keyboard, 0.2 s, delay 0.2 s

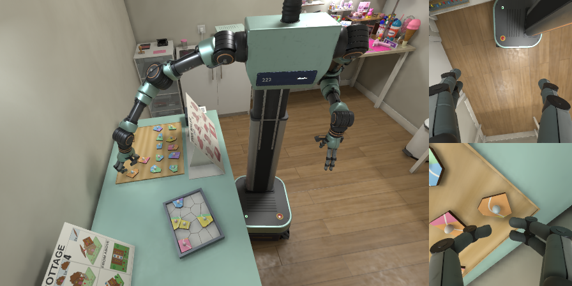R -502 880 759, -24 97 5, -64 -11 -76, 26, tips 0 -22 130, 12 21 131, -12 21 131. L 506 843 756, -2 100 0, 10 0 99, 126, tips 0 75 145, 12 -74 147, -12 -74 147. Base. Camera 930, -4 69 72, 100 5 0

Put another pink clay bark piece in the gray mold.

R> d1 r1 s2 x1 L> d1 f1 s2 B 1 2 0.1
